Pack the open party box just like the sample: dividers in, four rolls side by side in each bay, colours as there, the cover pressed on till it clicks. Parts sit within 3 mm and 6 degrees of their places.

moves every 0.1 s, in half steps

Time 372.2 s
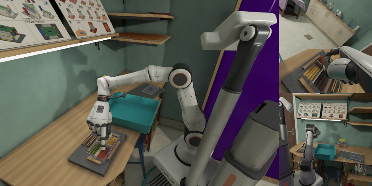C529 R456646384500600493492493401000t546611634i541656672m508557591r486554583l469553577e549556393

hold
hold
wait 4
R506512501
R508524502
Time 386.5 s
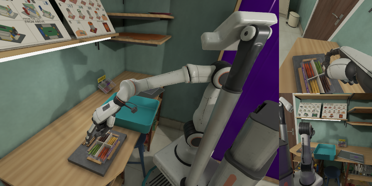C529 R458638377494600497406494467000t546611634i541655673m508557591r486554583l469553577e589549382

R514496489502538502500
R513498488502534502500
R512500490502534500500
R510500490502532500500
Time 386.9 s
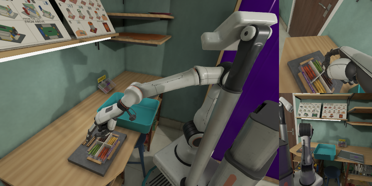C529 R460638374493600499400493493000t546611634i541655673m508557591r486554583l469553577e597550383

R510498490502532500500
R512500490502534500500
R512500490502536500500
R513502488502538498500
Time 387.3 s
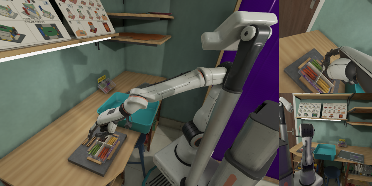C529 R462638372493600501402493520000t546611634i541655673m508557591r486554583l469553577e600551385

R513502488502540498500
R513502486502544498500
R513504486500548498500
R513504486502548498500
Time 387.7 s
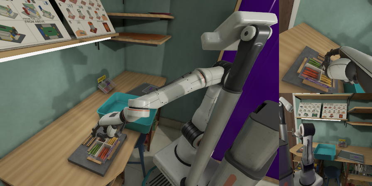C529 R465638369493600503415493552000t546611634i541655673m508557591r486554583l469553577e595550387

R515506485502548498500
R515506485502548498500
R515508485500550498500
R515510485501548496500
